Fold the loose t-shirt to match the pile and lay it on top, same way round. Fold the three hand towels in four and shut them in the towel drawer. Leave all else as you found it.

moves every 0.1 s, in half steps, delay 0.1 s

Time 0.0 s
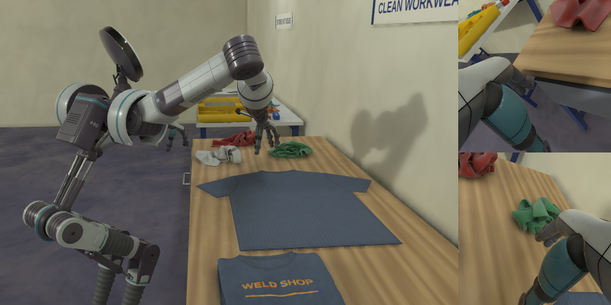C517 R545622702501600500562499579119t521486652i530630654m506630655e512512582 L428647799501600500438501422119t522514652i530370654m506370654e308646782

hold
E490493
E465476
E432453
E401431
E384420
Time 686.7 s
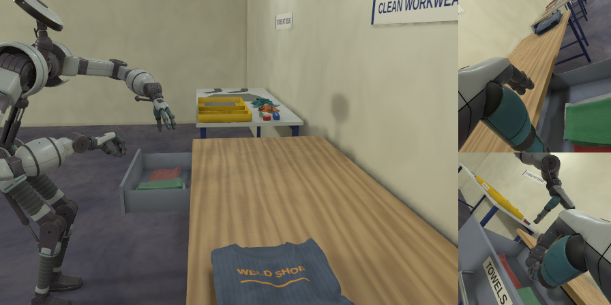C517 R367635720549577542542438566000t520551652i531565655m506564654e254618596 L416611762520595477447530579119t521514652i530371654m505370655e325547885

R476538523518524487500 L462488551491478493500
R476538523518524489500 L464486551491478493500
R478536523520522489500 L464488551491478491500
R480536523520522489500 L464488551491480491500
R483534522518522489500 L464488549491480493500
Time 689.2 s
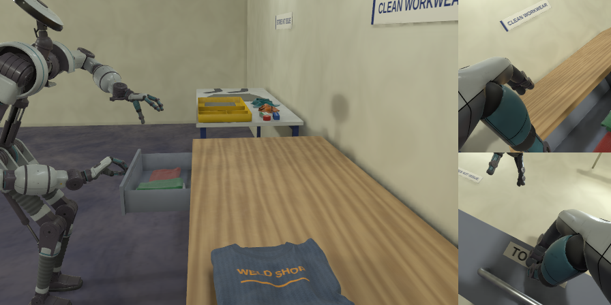C517 R367665735579548537544412521000t520551653i530565655m506564654e222633648 L392601798552582476426557535119t521514652i530371654m505370655e271531899

R528500502
R534500503
R538500502
R542500502
R544500503
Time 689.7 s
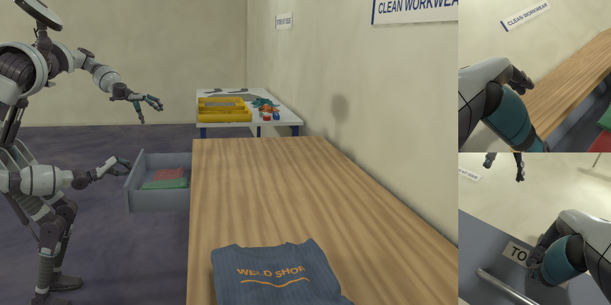C517 R374664735579548537544412521000t521551653i530565655m506562653e227636650 L392601798552582476426557535119t521514652i530371654m505370655e271531899

R550500504
R556500502
R560502503
R562502503
R562502503
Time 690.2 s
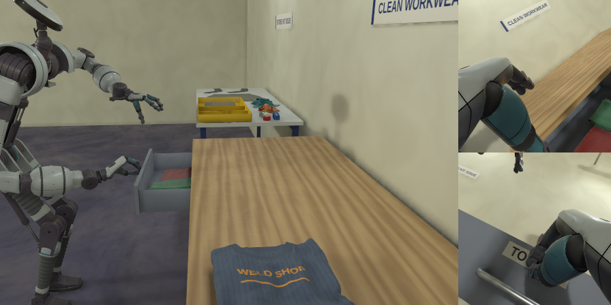C517 R386664736579548537544412520000t521551653i530565655m506562653e237641652 L392601798552582476426557535119t521514652i530371654m505370655e271531899

R562500503
R562500503
R562500503
R562502503
R562502503
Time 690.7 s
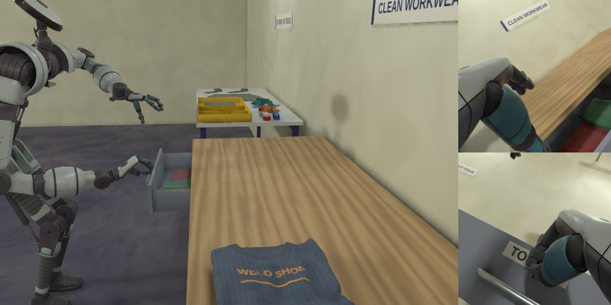C517 R401664737579548537544412520000t521551653i530565655m506562653e250645654 L392601798552582476426557535119t521514652i530371654m505370655e271531899

R562502503
R562502503
R562500503
R562500503
R562502503
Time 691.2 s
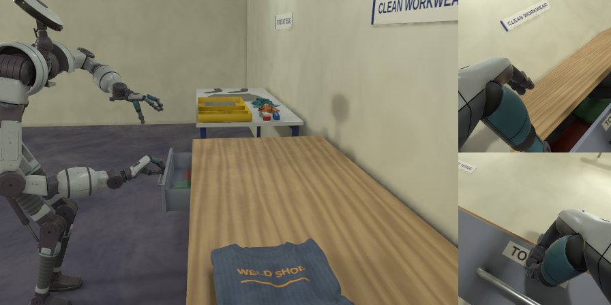C517 R416664738579548537544412520000t521551653i530565655m506562653e264648657 L392601798552582476426557535119t521514652i530371654m505370655e271531899

R560502503
R558502503
R554500502
R550500504
R546502503
